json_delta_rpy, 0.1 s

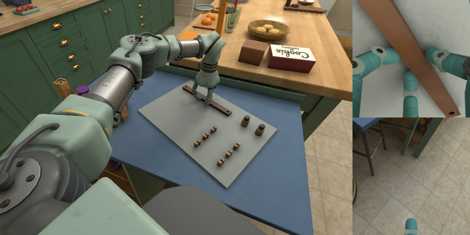R 289 -436 198, 64 52 -56, 54 -83 -15, 142, tips 0 -82 147, 71 41 147, -71 41 147. L 631 312 23, 0 0 -100, 99 -15 0, 30, tips 0 27 147, 20 -12 146, -16 -10 147. Base. Head 38 46. Camera 89 49 521, 55 43 -72, 61 -79 0

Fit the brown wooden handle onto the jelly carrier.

{"left": {"grip": 0.03, "thumb": {"thumb_x": 0.0, "thumb_y": -2.6, "thumb_z": -1.1}, "index": {"index_x": -3.1, "index_y": 1.5, "index_z": -1.6}, "middle": {"middle_x": 3.2, "middle_y": 2.0, "middle_z": -1.7}}}
